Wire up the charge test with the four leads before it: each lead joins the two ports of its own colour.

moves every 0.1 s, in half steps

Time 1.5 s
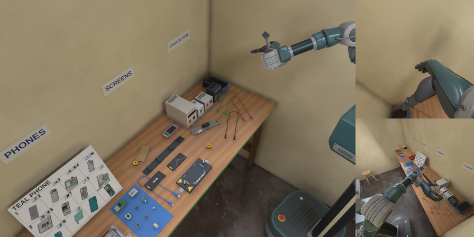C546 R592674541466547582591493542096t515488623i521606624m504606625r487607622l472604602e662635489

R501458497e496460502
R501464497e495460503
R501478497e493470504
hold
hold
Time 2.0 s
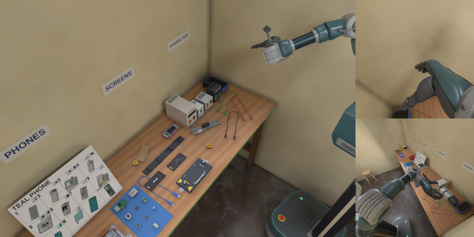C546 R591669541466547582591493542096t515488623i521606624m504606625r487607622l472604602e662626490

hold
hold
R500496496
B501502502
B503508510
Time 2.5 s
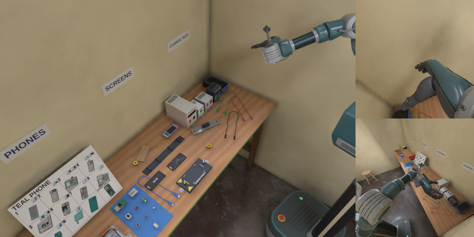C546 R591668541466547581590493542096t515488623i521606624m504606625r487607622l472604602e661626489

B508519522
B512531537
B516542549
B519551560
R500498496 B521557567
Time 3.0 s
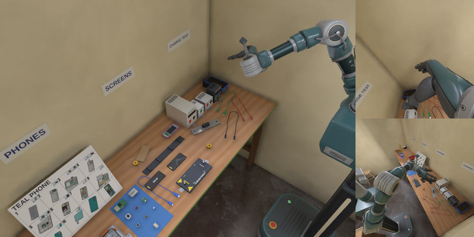C546 R552668518453547575583493556096t515488623i521606624m504606625r487607622l472604602e634627480

B521561572
B521563574
B521563574
B521560571
B519555565
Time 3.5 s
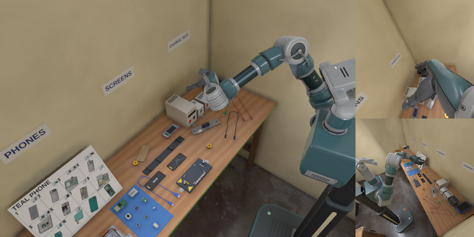C546 R500668469436547560565493575096t515488623i521606624m504606625r487607622l472604602e589626454

B517547556
B514538545
B511527532
B507515519
hold
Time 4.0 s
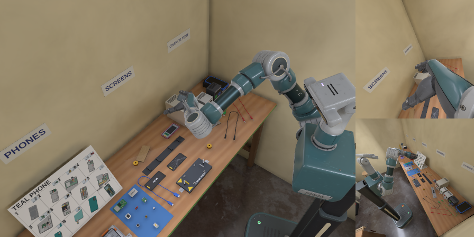C546 R479668440429547552556493583096t515488623i521606624m504606625r487607622l472604602e567626434

hold
hold
hold
hold
hold
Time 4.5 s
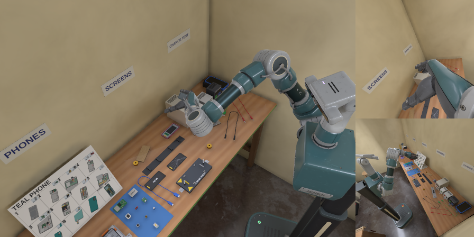C546 R480668441428547552556493583096t515488623i521606624m504606625r487607622l472604602e567626434

hold
hold
hold
E495502
E478508
E448519
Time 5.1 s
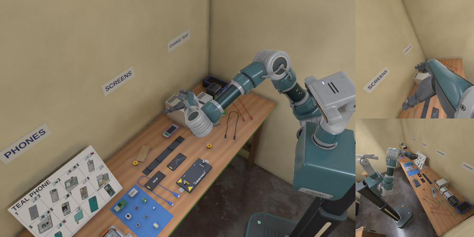C546 R480668441428547552556493583096t515488623i521606624m504606625r487607622l472604602e567626434

E413532
E382544
E359553
E348557
E349557
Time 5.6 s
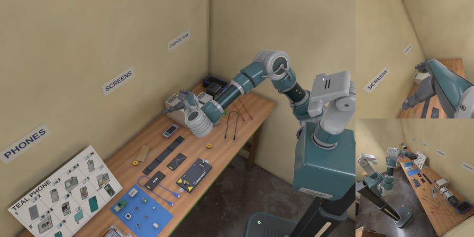C546 R480668441428547552556493583096t515488623i521606624m504606625r487607622l472604602e567626434

E364551
E389542
E424528
hold
hold
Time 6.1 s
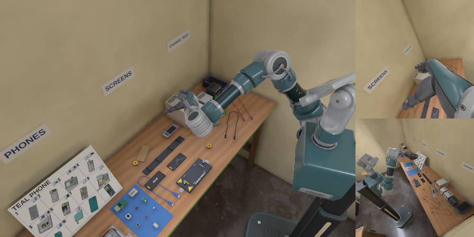C546 R480668441428547552556493583096t515488623i521606624m504606625r487607622l472604602e567626434

hold
hold
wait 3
Rm500499500
Ri498500500m500485500r500492501l500499501
Ri496500500m500453485r500462496l502480507
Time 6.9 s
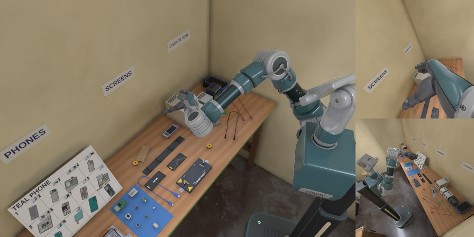C546 R480668441428547552556493583096t515488623i520606624m504596625r487601622l472603603e567626434

Ri495500500m501445465r502437471l505448498
Rm502458453r502447450l507438471
Ri498500500m502482464r502474452l505459452
Rm501495483r501495473l502486462
Rm501499495l500500482
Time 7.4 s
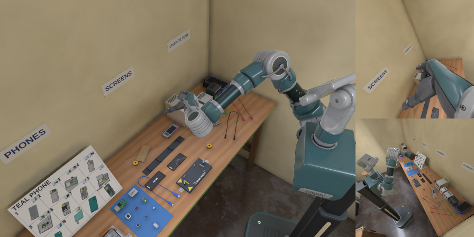C546 R480668441428547552556493583071t515488623i516605624m506543575r490540568l478538563e567626434

Rr500501497
R501500498m500500499r500500499
R499504497497498501500r500500499
R495512497491496500500
R488520497484494501500
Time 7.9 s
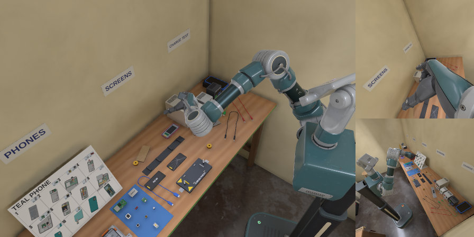C546 R479670441428549549554496584072t515488623i515606624m506544574r490540566l478538560e566627435

R483528499479492503500
R478536496471492504500
R474544494464490505500
R470550493459488507500
R468552489454486509500
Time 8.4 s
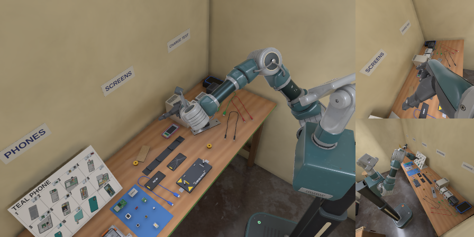C546 R471681439422556526546524585072t515488623i515606624m506544574r490540566l478538560e564631444

R466554484447486510500
R465552481439488513500
R465550477431490514500
R465546470426492516500
R466542460422492516500
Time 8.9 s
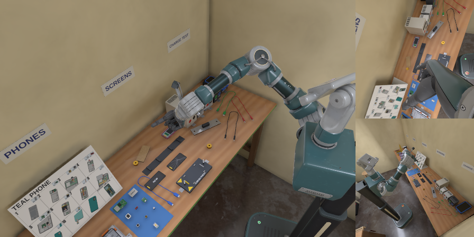C546 R461694432414549487533573559072t515488623i515606624m506544574r490540566l478538560e562642462

R469534448417490516500
R475524435411490515500
R482510421406490515500
R489494411403490514500
R495474407399490512500
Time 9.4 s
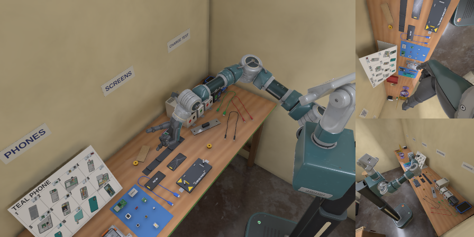C546 R455696413412512454520597488072t515488623i515606624m506544574r490540566l478538560e561663479

R501456414397492513500
R503440433395498512500
R501428465394506509500e502614523
R496424505393514507500e506612516
R491432547394524505500e514616513
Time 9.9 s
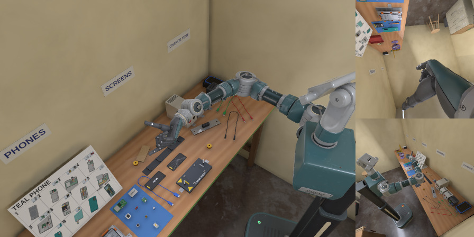C546 R454678406410466472508550414072t515488623i515606624m506544574r490540566l478538560e561689486

R487450589396532500500e522624510
R483472625399540494500e529624505
R485504652402546487500e534622498
R491540673407552481500e540616495
R500574688411554473500e546612491
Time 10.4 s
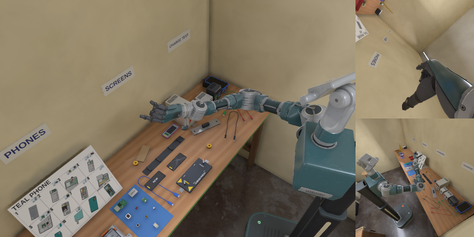C546 R451679446410479537470469410072t515488623i515606624m506544574r490540566l478538560e569717488

R512608703413558468500e553606487
R529636715420560460500e560596486
R549650718428558457500e562580490
R569652714435554456500e561564493
R589648706440552458500e559550497
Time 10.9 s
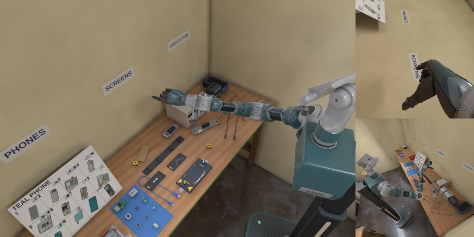C546 R463717502442544569422447468072t515488623i515606624m506544574r490540566l478538560e584738487

R603642693445546461500e557538501
R617634673448540464500e558530503
R628626651451536468500e556524504
R636614629452532471500e554520503
R637604607455526474500e552516502
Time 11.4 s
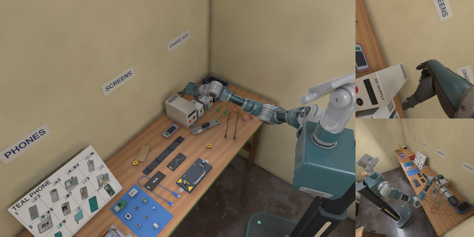C546 R497752542482584552406469517072t515488623i515606624m506544574r490540566l478538560e600746488

R636592587457522479500e551512504
R631580569459518483500e549510503
R625566553459516487500e545506504
R618554540462514491500e540502504
R607544531468510494500e539502503
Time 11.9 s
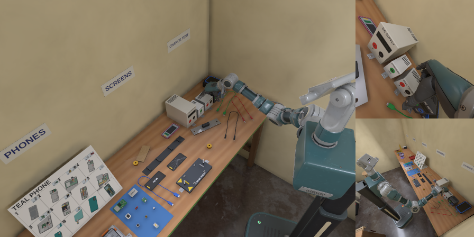C546 R530771556498598520408490537072t515488623i515606624m506544574r490540566l478538560e613749489

R597534524470508497500e536500504
R589526518474506499500e533498505
R578518513476504500500e529496505
R569514508479504501500e525496503
R557508505483504503500e521496503
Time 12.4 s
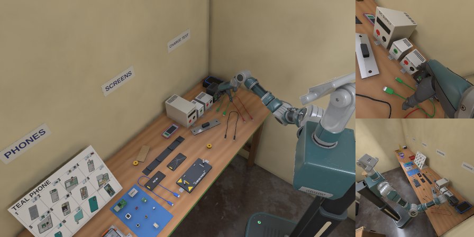C546 R550777559498600498410498543072t515488623i515606624m506544574r490540566l478538560e622749489

R549506503488502503500e517498501
R539502503490502502500
R529500500493500501500
R519498498495500502500
R512498499
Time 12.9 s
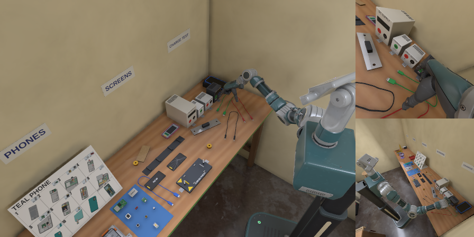C546 R558778560495599491410500544072t515488623i515606624m506544574r490540566l478538560e626749489

hold
hold
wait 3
R503496495
hold
R503496495
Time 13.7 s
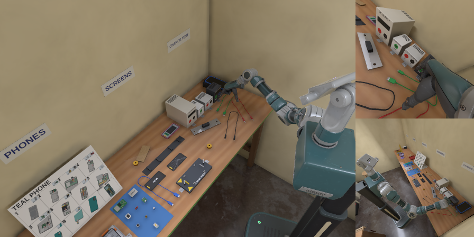C546 R558777560495599491410500543072t515488623i515606624m506544574r490540566l478538560e626749489

hold
hold
R501500498t500501500i500499500
R501502498t500506502i500494502
R501506498t500512501i500489501
R502510496t500514500i500485498
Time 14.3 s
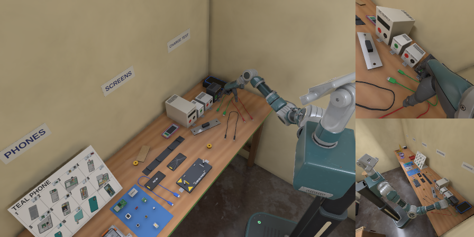C546 R558778560495599491410500544058t515497625i515596626m506544574r490540566l478538560e626749489

R502514496t500511498i500488496
R502514496t500509493i500490489
R501516498500500500500t500511486i500489484
R501518498t501510485i501489487
R500518496t501509489i501490494
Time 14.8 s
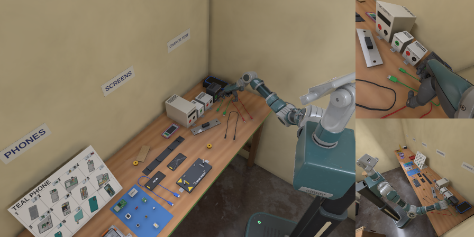C546 R558783560496599491410500544030t516515610i516576608m506544574r490540566l478538560e626750488

R500518496t501511495i501491499
R501518498t499503500i500497499l501501499
R503516499t500513496i502487495m500500497r500501498l501501498
R502512496t500501499i500499500m500501500r500501500l500501500
R502510496t501501499m500500501
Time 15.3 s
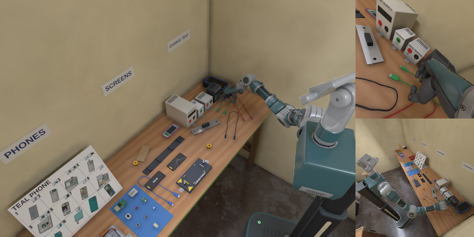C546 R558788560496599491410500543014t516526606i518566606m506544573r490541566l479539559e626751487

R501508498t501498501i500502502r500500501l500500501
Ri500501500
R499500497t500501500i500501500
hold
R502500496
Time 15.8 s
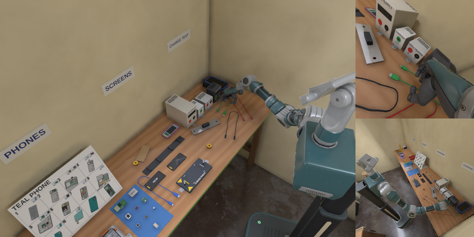C546 R558789560496599491410500543016t517525606i517569607m506544574r490540566l479539560e626751487

hold
R502498496
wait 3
R496504489
R490510480
R484520473498498499500
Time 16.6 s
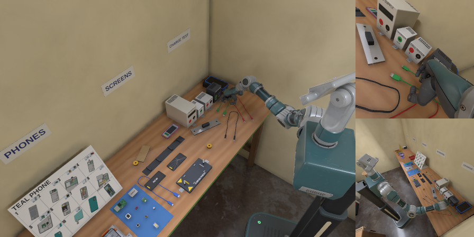C546 R557790558495599491410500543016t517525606i517569607m506544574r490540566l479539560e626752485

R484528473500496500500
R487540476500496500500
R490546480
R493544486500498500500
R496538489
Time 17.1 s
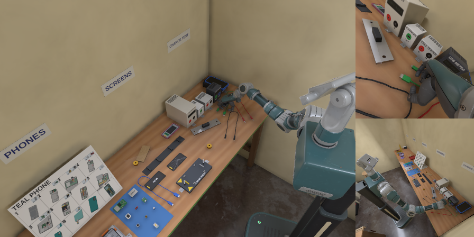C546 R554800553496599490409501541016t517525606i517569607m506544574r490540566l479539560e624756482

R499524493500498500500
hold
hold
Rt500502500i500498500
Rt500505501i500495501
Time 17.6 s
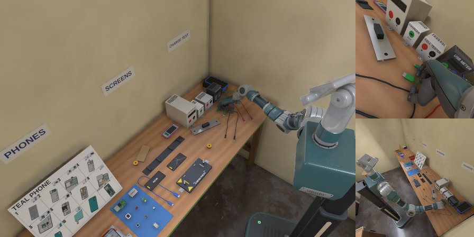C546 R554803553496599490408501540015t517525606i517568607m506544574r490540566l479539560e623756482

hold
Ri500495500
Ri501495500
Ri501495500
Rt500503500i500495500
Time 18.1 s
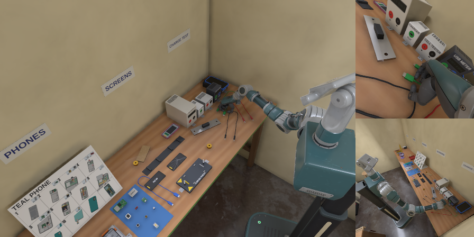C546 R554802553496599490408501540008t517529606i518560608m506543574r490540566l479539560e623756482

Rt500504500i500495500
Rt500504500i500495500
Rt500504500i500495500
Rt500504500i500495500
Rt500504500i500495500
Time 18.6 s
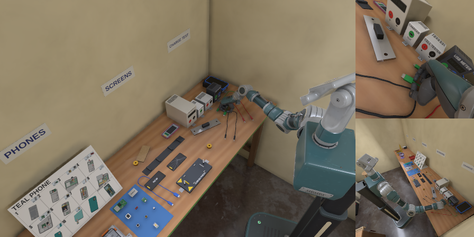C546 R553803553496599490408500540000t517534606i519553608m506543574r490540566l479539560e623756482

Rt500504500
Rt500504500i500496499
Rt500502499i500498499
Rt501506498i501494497m500500497r500500497l500500498
Rt501509495i502491494
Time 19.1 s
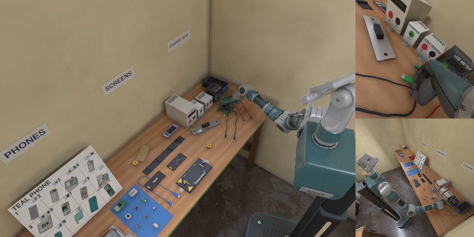C546 R553803553496599490408500540000t517536606i519551607m506543573r490540565l478539559e623756482

Rt501510495i502490494m500500497r500500497l501500497
Rt501507497i501493496m500500497r500500497
Rt501503499i501496499m500500497r500500497l501501498
Ri499497499m500500497l500500498
Rr500501499l500501498
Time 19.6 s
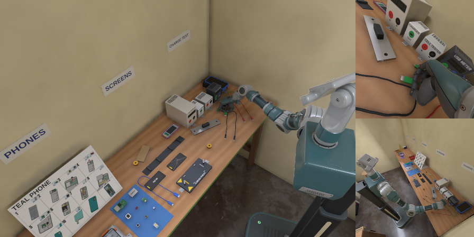C546 R553803553496599490408500540000t517536606i520551607m506544568r490540561l479540555e623756481

hold
R504502497
R504492497t501504499i501496498m500500501l500499501
R504480497
R503458495500504500500
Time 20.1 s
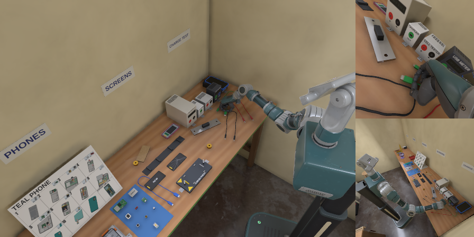C546 R554801553496599490409501540000t517536606i520551608m506543568r490541561l478540555e624756482

R502442490502510501500t501505498
R502442486501526503500
R501452483498542504500
R501462479495550506500
R502466477491552509500t501506497i501494496m500500499r500500499l501501499e492530461
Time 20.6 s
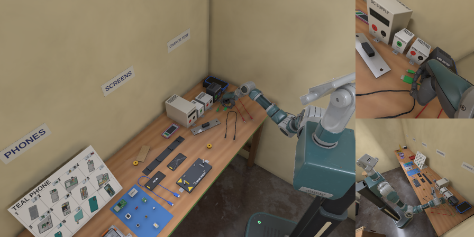C546 R554788549490599490425499566000t517536606i520551608m506543569r490541561l478540555e628759477

R502470477490554511500
R501472474492554512500t501507497i500493496m500501498r500501498l500501498
R503476470494552513500
R503478466494552513500t501505498i498496498
R501482465497552512500m500500501r500500501l501500501
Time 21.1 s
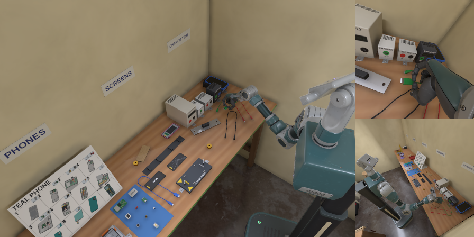C546 R553782542475596493464497593000t516537606i522550608m506544567r490542559l478541553e623768464

R498484462498554510500
R497488459500554504500
R497492459502554501500
R496496458502552496500e469510463
R493498459500552491500m500499501r500499501l500499501e482502487
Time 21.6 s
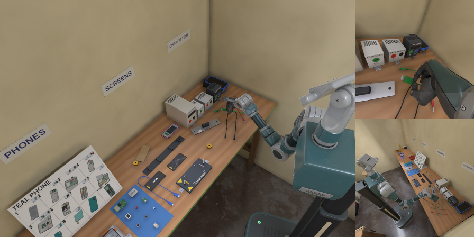C546 R552780533472596507511496599000t516536606i520550608m506544568r490542560l479541555e614773449

R494502462500552487500e469498494
R493506463499554484500e446496488
R489510462495552482500
R488512464493550481500
R489516468491550482500
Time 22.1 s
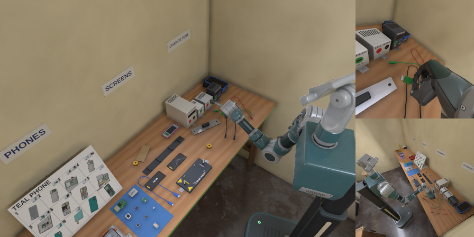C546 R551782524491599513554493584000t516536606i520550608m506543569r490541561l479540555e601772446

R489520473490552484500
R487524476489552486500
R483526479490550489500t502506497i501494496m500501499r500500499l500501499
R478530485493546492500t502506498i501495497m500500497r499501498l500501498
R474534494494540493500r500500497
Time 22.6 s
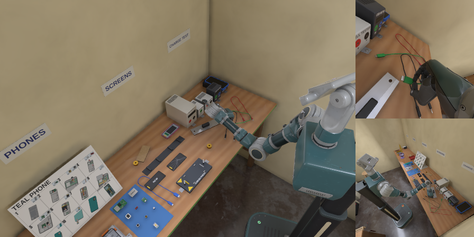C546 R547789519506600506584492554000t516537606i520550608m506544567r490542560l478541554e583765446

R473526505497524496500t502506497i501494496m500500497r500501497l500501498
R474516512m500501498l500501498
R481506511t502506497m500501498r500501498l500501498
R488502507i499495496
R494500504r499501499
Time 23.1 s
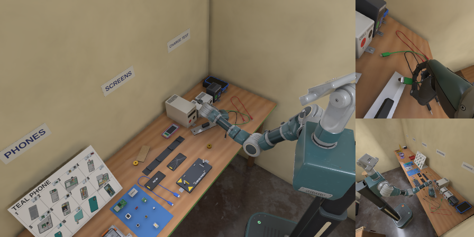C546 R541793522507600505587491548000t516537607i522550608m506544564r490542556l478542551e576760449

hold
hold
hold
R502498496500502500500
hold
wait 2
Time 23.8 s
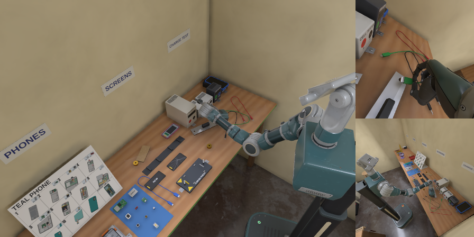C546 R541793522507600505588491547000t516537607i522550608m506544564r489543556l478542551e575759450

R487494509496500498500t502505498i499495497
R474492523492500494500i498496497r500500501
R462490533486500491500t501504498m500500501r500499501l501499501
R460490534485500490500m500500502r500499502l501499502
R460488534485500490500
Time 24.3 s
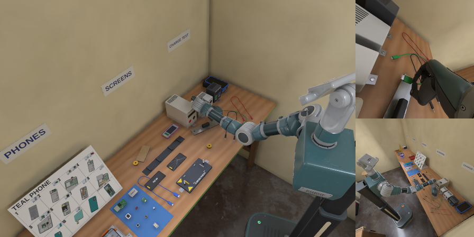C546 R534791529514599495587490548000t516537607i519551608m507544565r490542558l478541553e567748459

R462490533486500491500t502505498i501495497
R469494527487500494500r500500499l500500499
R480496515491500496500t502506497i501494496m500500499r500501498
Rm500500498l500501499
Rl500501499
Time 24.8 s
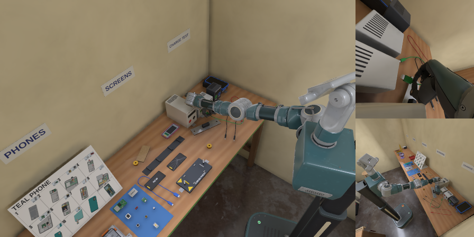C546 R528790534518597487587490548000t516537607i519551608m507544564r490543557l478541552e558720475

Rt501505498i501495497
Rt501504499i501496498l501500500
Rt501503499m500500502r500499502l501499502
Rm500500503
R505496494m500500503r500499503l501499502
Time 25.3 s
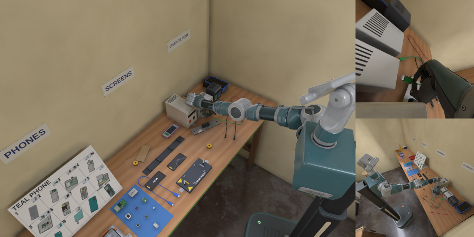C546 R528790534518597487587490548000t516536607i520550608m507544566r490542559l478541553e558721475

Rm500500502
hold
hold
R507496494e502512496
R511496492e507536486 B502499500
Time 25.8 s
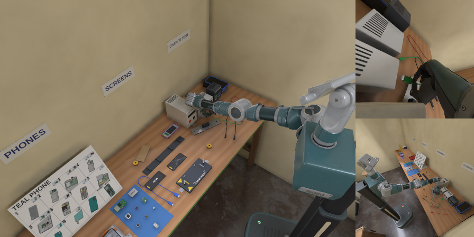C546 R528790534518597487587490548000t516536607i520550608m507544567r490542560l479540554e558721475

R513498486e511554477 B504498500
R517498484e511556472 B507497500
R518498484e514550476 B509497500
R522498482 B512496500
R524498478 B513496500
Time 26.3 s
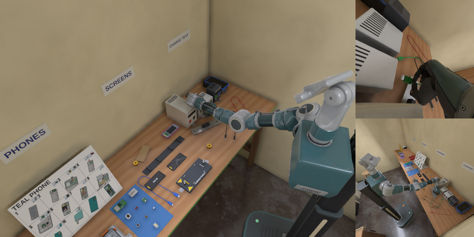C546 R528790534518597487587490548000t516536607i520550608m507544567r490542560l479540554e559736470

R525498476 B514495500
R526498477 B515495500
R528498478 B515495500
R526500477 B515495500
R525498476e508524473 B514495501
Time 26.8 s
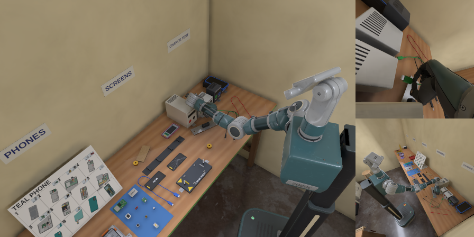C546 R528790533518598487587490549000t516536607i520550608m507544567r490542560l479540554e558747468

R524496478e503518470 B513495501
R520498481e499514473 B512496500
R518500484e502512481 B510496500
R514498489e500508487 B508497500
R509498491 B505498500
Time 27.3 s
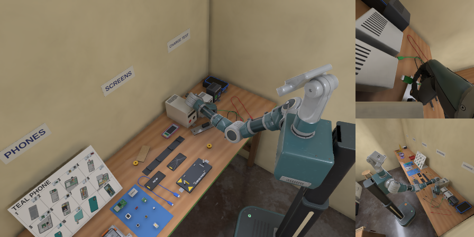C546 R528790534518598487587490549000t516536607i520550608m507544567r490542560l479540554e554752465

R505498494
R503498495
hold
hold
hold
